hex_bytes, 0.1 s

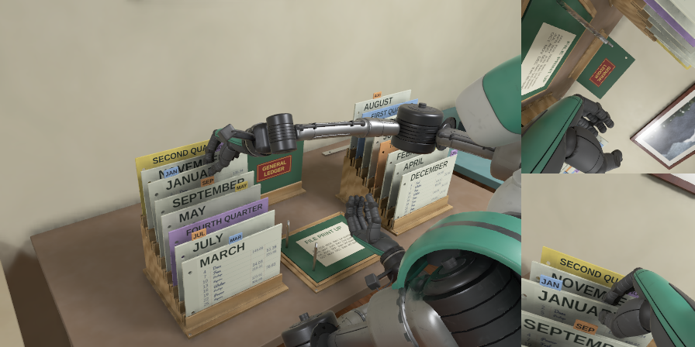R -99 462 860, -45 88 14, -43 -35 83, 0, tips 15 41 124, 21 54 125, 9 55 125, -9 40 59, -21 40 54. L 246 551 882, -13 -82 56, 51 -54 -66, 34, tips 15 -22 124, 21 -71 125, 4 -71 125, -12 -71 122, -27 -74 109. Base. Camera 738, 1 48 88, 100 -2 0

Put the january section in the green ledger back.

81385771B8A37FF7FFFFF8008008007FA7F47FF800800800800800800800800800800800800800800800A45800800800800800800800800800800800800800800800800800800
